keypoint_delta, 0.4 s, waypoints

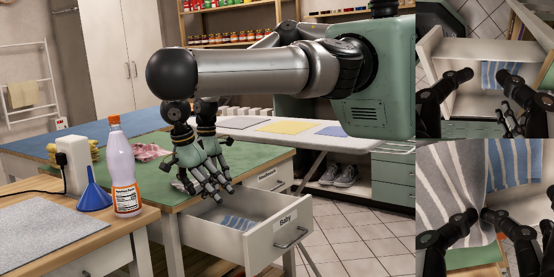R -47 460 1320, -7 99 -8, 58 -2 -81, 0, tips 0 -16 144, 23 77 145, 0 1 145, -23 78 145. L -70 415 1115, 13 98 13, -71 0 71, 26, tips 0 23 145, 23 -103 129, 0 -21 146, -23 -103 129. Base. Camera 1347, -2 24 97, 99 10 0

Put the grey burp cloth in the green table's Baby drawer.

R539519466503500508507501511t500510496i500501500m500484491r500500500 L500500500497500503503500496t500500500i500500501m500500500r500501500 B500500500
